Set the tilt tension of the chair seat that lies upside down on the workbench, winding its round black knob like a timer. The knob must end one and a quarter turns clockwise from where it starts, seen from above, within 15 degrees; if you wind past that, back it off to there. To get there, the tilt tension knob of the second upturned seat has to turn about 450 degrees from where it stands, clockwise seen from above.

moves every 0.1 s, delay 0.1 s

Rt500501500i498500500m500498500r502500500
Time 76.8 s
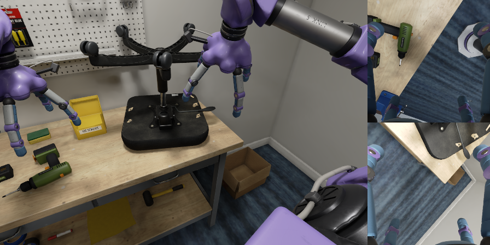C535 R526568395494593536590489543195t500390679i609500679m500609679r391500679 L391588369500600500598500522195t500610679i610500679m500390679r390500679

Rt500506501i491500502m500491502r509500502
Rt500526507i480500505m500480505r519500505
Rt500526507i480500505m500480505r519500505
Rt500521504i480500504m500480504r515500503
Rt500511500i480500502m500480502r510500500
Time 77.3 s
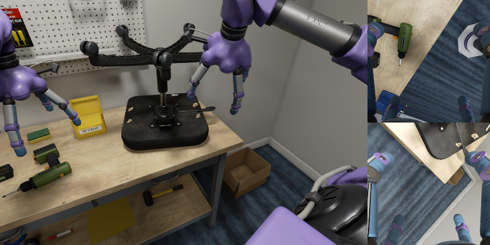C535 R526568395494593536590489543160t500412685i592500683m500592683r407500683 L391588369500600500598500522195t500610679i610500679m500390679r390500679

Rt500507500i480500502m500484501r507500500
Rt500508499i480500500m500488500r506500499
Rt500509498i480500499m500492499r507500499
Rt500510497i480500498m500494498r506500499
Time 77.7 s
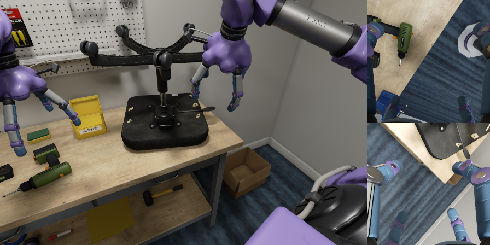C535 R526568395494593536590489543127t500426685i568500686m500572685r418500684 L391588369500600500598500522195t500610679i610500679m500390679r390500679

Rt500511496i481500497m500494498r506500499
Rt500513495i481500496m500494498r506500498
Ri481500495m500494498r506500499
Ri482500494m500494498r506500498
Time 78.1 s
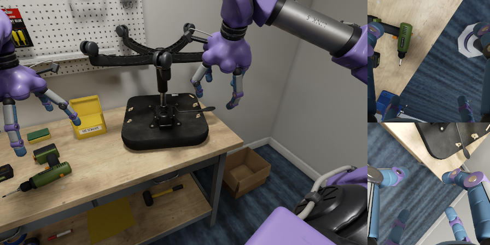C535 R526568395494593536590489543103t500441681i544500682m500564683r427500682 L391588369500600500598500522195t500610679i610500679m500390679r390500679

R499501499t500501500i482500493m500494498r506500498
R497503497499499501500i483500492m500495497r505500498
R493506494497497502500i483500491
R488509490495495503500i484500490
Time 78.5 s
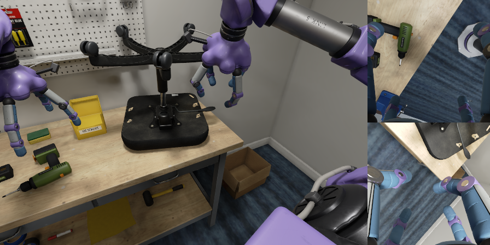C535 R526568395493593536589490544091t500445679i521500674m500556680r434500680 L391588369500600500598500522195t500610679i610500679m500390679r390500679

R484512485493493504500i485500490
R479515480492492505500i486500489
R476516477491490506500i486500488
R474515473490489507500i487500488
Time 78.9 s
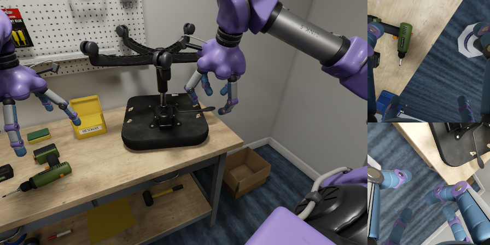C535 R519573388485595526585499552090t500445679i502500662m500555679r435500679 L391588369500600500598500522195t500610679i610500679m500390679r390500679

R473514470489488507500i488500487
R473512468489487507500i489500486
R474510468489487507500i490500486
R475507468490487507500i491500486
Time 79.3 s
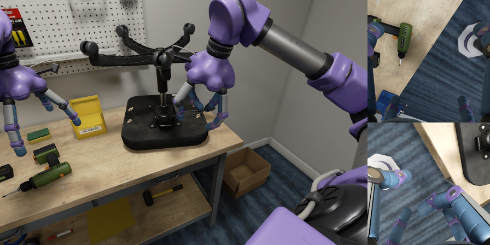C535 R507579375473596508574515565090t500445679i487500646m500555679r435500679 L391588369500600500598500522195t500610679i610500679m500390679r390500679

R478505470491488507500i491500485
R482503473492489506500i492500485
R486502477493490505500i495500488
R488501482494492504500i498500491
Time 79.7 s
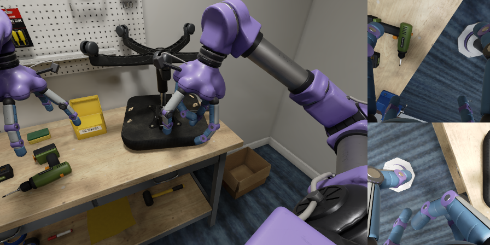C535 R498582361464593490559531574090t500445679i475500628m500555679r435500679 L391588369500600500598500522195t500610679i610500679m500390679r390500679

R492501487496495502500i500500493
R496500493498497501500i501500494
Ri501500495
hold
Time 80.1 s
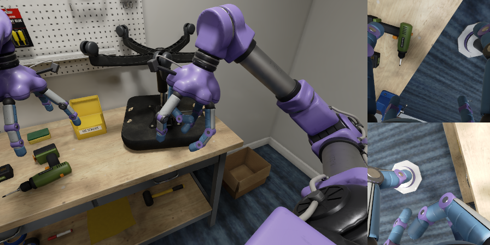C535 R494582355462590481551538577090t500445679i474500617m500555679r435500679 L391588369500600500598500522195t500610679i610500679m500390679r390500679

Ri500500498
hold
R498501499499500501500
R491505494497499504500
R482510488494497507500
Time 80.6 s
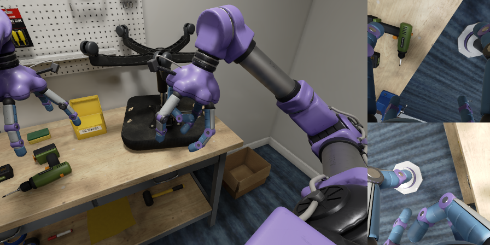C535 R493582354461590480551539577090t500445679i474500614m500555679r435500679 L391588369500600500598500522195t500610679i610500679m500390679r390500679

R472513481490497512500
R464514478486498515500
R463512477484501517500
R463510481482503517500
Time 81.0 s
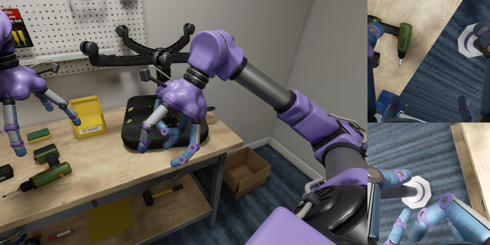C535 R481587346447577465540559571090t500445679i474500613m500555679r435500679 L391587369500600500598500522195t500610679i610500679m500390679r390500679

R466509486480507516500
R466508492479511515500
R469509499478514513500
R472510504478517512500
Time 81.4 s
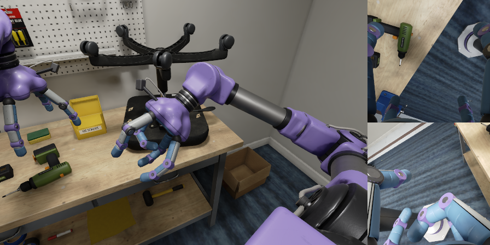C535 R466590340429552454531583546090t500445679i474500613m500555679r435500679 L391588369500600500598500522195t500610679i610500679m500390679r390500679

R475512510478519511500
R479514515478521510500
R482515520478522509500
R486516523478524508500
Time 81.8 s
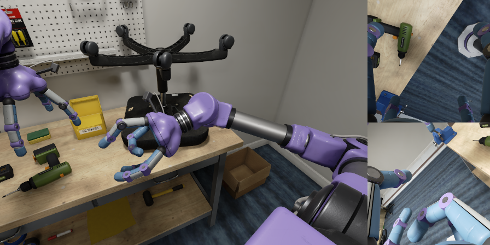C535 R456595344411527463526596508090t500445679i474500613m500555679r435500679 L391588369500600500598500522195t500610679i610500679m500390679r390500679

R490516526477525508500
R494517528477526508500
R499516531477527508500
R503514531477526507500
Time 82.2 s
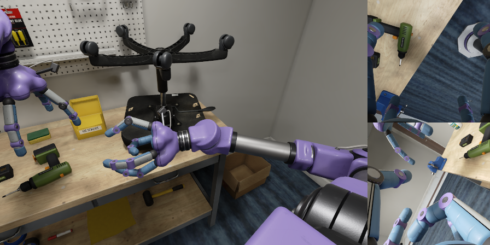C535 R452600356401507491510594468090t500445679i474500613m500555679r435500679 L391588369500600500598500522195t500610679i610500679m500390679r390500679

R506512529479523507500
R508509526482521507500
R510508523484519505500
R510506519486516504500
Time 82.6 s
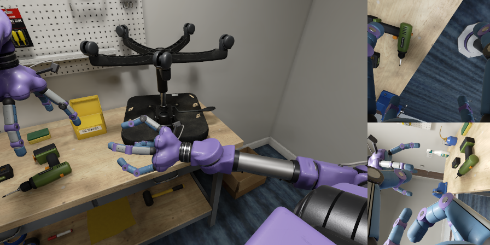C535 R455605369403500523487581442090t500445679i474500613m500555679r435500679 L391588369500600500598500522195t500610679i610500679m500390679r390500679

R510504517489514504500
R510503516490513504500
R510503516489512505500
R514505522485516506500
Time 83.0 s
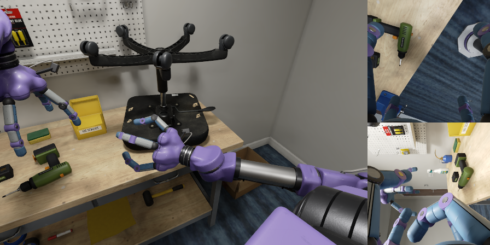C535 R459606377409500541470568434090t500445679i474500613m500555679r435500679 L391588369500600500598500522195t500610679i610500679m500390679r390500679

R522507531480522508500
R528510536477526509500
R531512538476528510500
R533514539475528510500
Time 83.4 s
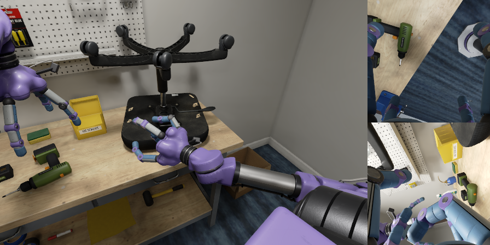C535 R469610392426506567441542431090t500445679i474500613m500555679r435500679 L391588369500600500598500522195t500610679i610500679m500390679r390500679

R535516539475528509500
R536518538476528507500
R536519535476527506500
R530516527480522504500
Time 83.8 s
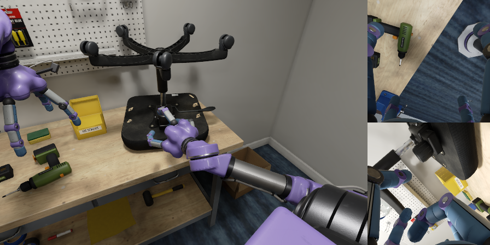C535 R484618409455527585414511451090t500445679i474500613m500555679r435500679 L391588369500600500598500522195t500610679i610500679m500390679r390500679

R523511518485517502500
R514506510491511501500
hold
hold
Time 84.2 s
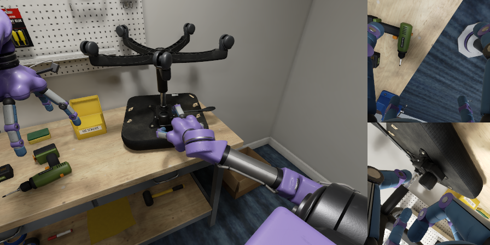C535 R493623415472542586405500469090t500445679i474500613m500555679r435500679 L391588369500600500598500522195t500610679i610500679m500390679r390500679

hold
R498502508499498500500
R495504516498496499500
R493506522497492499500
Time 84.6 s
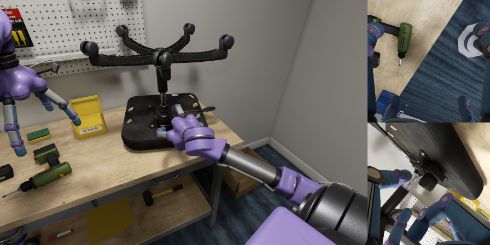C535 R492624418471543585405500467090t500445679i474500613m500555679r435500679 L391588369500600500598500522195t500610679i610500679m500390679r390500679

R493506525497489499500
R494505528497487499500
R493505528497486498500
R492505527497484498500
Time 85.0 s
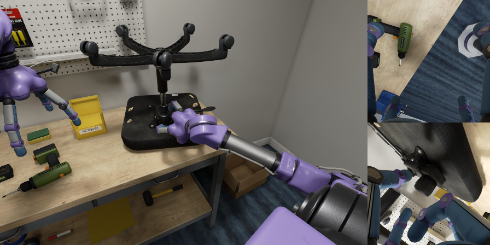C535 R489626428459548578412500453090t500445679i474500613m500555679r435500679 L391588369500600500598500522195t500610679i610500679m500390679r390500679

R491504526497482499500
R490502526498482499500
R488501524498482498500
R487501520498483498500
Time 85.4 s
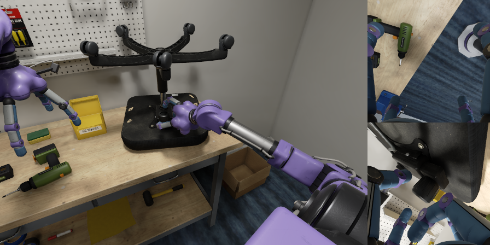C535 R484628439442552563426500432090t500445679i474500613m500555679r435500679 L391588369500600500598500522195t500610679i610500679m500390679r390500679

R488501515499485499500
R490501511499488499500
R493500507500491499500
R496499504
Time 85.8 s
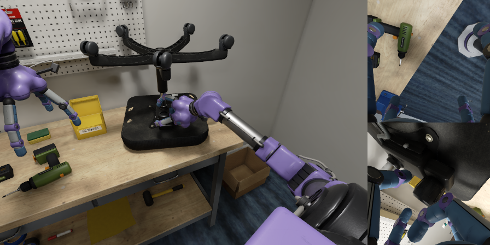C535 R479629444432554549442500419090t500445679i474500613m500555679r435500679 L391588369500600500598500522195t500610679i610500679m500390679r390500679

R499500501500499500500
hold
hold
R500500500t500510500m500490501
Rt500510505m500492503
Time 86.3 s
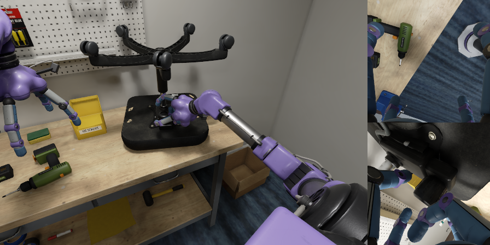C535 R478629445431554547444500417090t500445679i474500613m500555679r435500679 L391588369500600500598500522195t500610679i610500679m500390679r390500679

Rt500514502m500492502
Rt500518499m500482495
Rt500523495m500482494
Rt500522494m500482494
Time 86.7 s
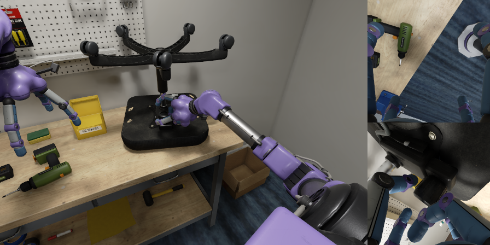C535 R478628445431554547444500417061t500462681i474500613m500543680r435500679 L391588369500600500598500522195t500610679i610500679m500390679r390500679

Rt500521494m500484493
Rt500521494m500483492
Rt500522492
Rt500523491
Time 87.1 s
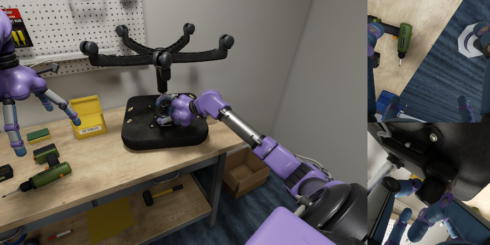C535 R479628445431555548443500418046t500470682i474500613m500536678r435500679 L391588369500600500598500522195t500610679i610500679m500390679r390500679

hold
Rm500481492
Rm500480491
R497501497499504501500
R496502497499511501500
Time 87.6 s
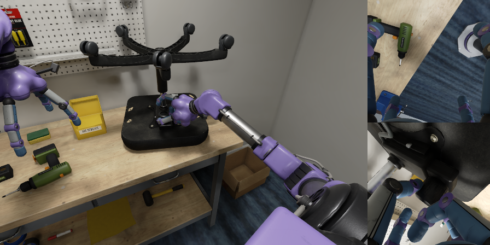C535 R479628445432555548443501418046t500472683i474500613m500537678r435500679 L391588369500600500598500522195t500610679i610500679m500390679r390500679

R496502496499518500500
R496502496499523500500
R497502497499524500500
R497502498500521500500
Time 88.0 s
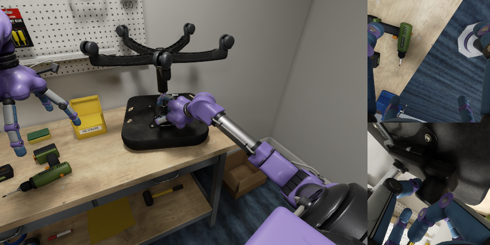C535 R478628445444555563426500433045t500470684i474500613m503535676r435500679 L391588369500600500598500522195t500610679i610500679m500390679r390500679

R498502498500514500500
hold
hold
R502502501499502500500
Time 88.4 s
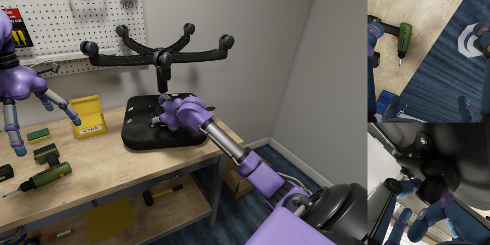C535 R478628445457554572414500449045t500470684i474500613m503535676r435500679 L391588369500600500598500522195t500610679i610500679m500390679r390500679

R504502502
hold
hold
Rt500520491m497479492 L500500500
